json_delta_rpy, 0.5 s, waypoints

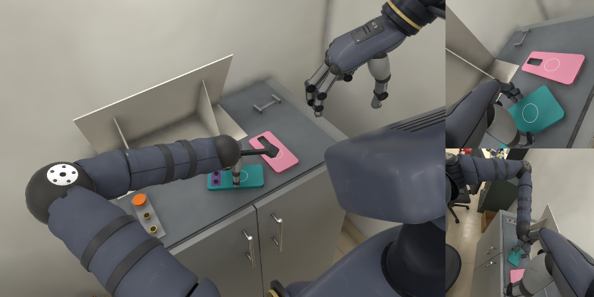R 307 -80 368, 0 -1 -100, 37 93 -1, 77, tips 15 1 124, 24 93 125, 6 93 126, -10 40 66, -22 39 59. L 516 62 41, 1 1 -100, -93 36 -1, 64, tips 15 -6 125, 24 -85 125, 6 -85 125, -10 -40 66, -21 -39 59. Base. Camera -39 222 739, 67 -16 -72, -35 -93 -12

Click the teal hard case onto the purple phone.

{"right": {"position": {"x": 0.7, "y": 0.9, "z": 0.4}, "rotation": {"roll": -0.5, "pitch": -0.2, "yaw": 0.0}, "grip": 0.80, "thumb": {"thumb_x": 0.1, "thumb_y": 0.5, "thumb_z": 0.0}, "index": {"index_x": 0.0, "index_y": -0.5, "index_z": -0.1}, "middle": {"middle_x": -0.1, "middle_y": -0.6, "middle_z": 0.0}, "ring": {"ring_x": 0.0, "ring_y": 0.1, "ring_z": -0.8}, "little": {"little_x": 0.2, "little_y": 0.0, "little_z": 0.0}}, "left": {"position": {"x": 2.1, "y": 5.6, "z": -4.0}, "grip": 0.55, "thumb": {"thumb_x": 0.0, "thumb_y": -4.2, "thumb_z": 0.0}, "index": {"index_x": 0.0, "index_y": 6.3, "index_z": 0.0}, "middle": {"middle_x": 0.0, "middle_y": 5.7, "middle_z": 0.1}, "ring": {"ring_x": -0.2, "ring_y": -0.3, "ring_z": -0.3}, "little": {"little_x": 0.1, "little_y": 0.4, "little_z": 0.6}}, "base": {"forward": -0.3, "left": 0.0, "turn_left": 0.0}}
